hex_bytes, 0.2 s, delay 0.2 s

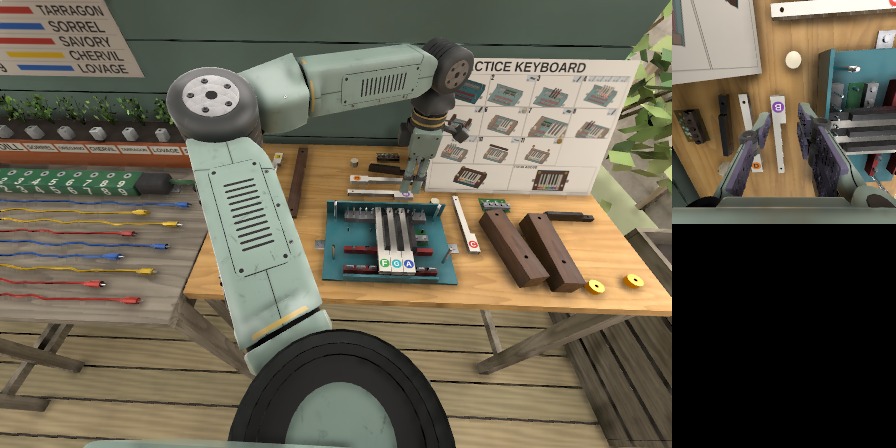R 175 428 472, 0 100 -1, -10 -1 -99, 35. Base. Camera 496, 0 78 62, 100 0 0

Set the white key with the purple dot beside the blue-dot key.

8047FA8088067FF7F4B5F800800800
